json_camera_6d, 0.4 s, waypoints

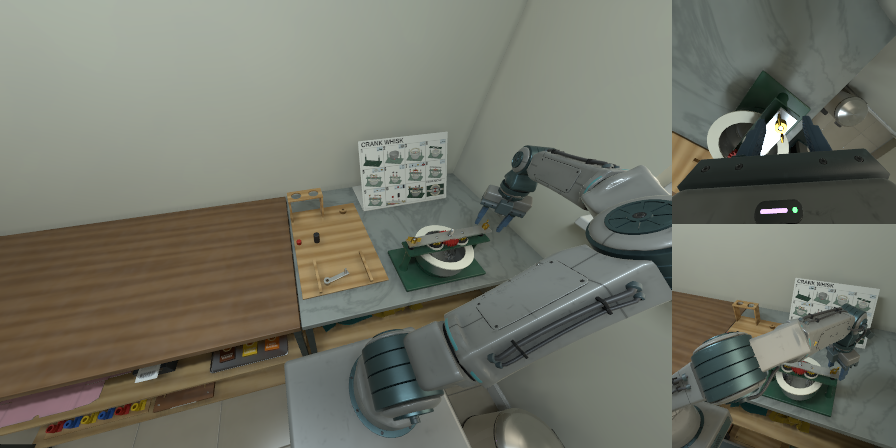R 489 0 716, -1 69 72, 84 40 -38, 52. Base. Head -14 46. Camera 696, 0 -70 -72
{"arm": {"position": [0.489, 0.000, 0.716], "rotation": [0.548, -0.601, 0.582, 0.836, 0.399, -0.376], "gripper": 0.052}, "base": [0.000, 0.000, 0.000], "head": [-0.248, 0.799]}

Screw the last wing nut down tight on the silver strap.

{"arm": {"position": [0.530, -0.003, 0.707], "rotation": [0.464, -0.634, 0.619, 0.886, 0.332, -0.325], "gripper": 0.052}, "base": [0.000, 0.000, 0.000], "head": [-0.248, 0.798]}
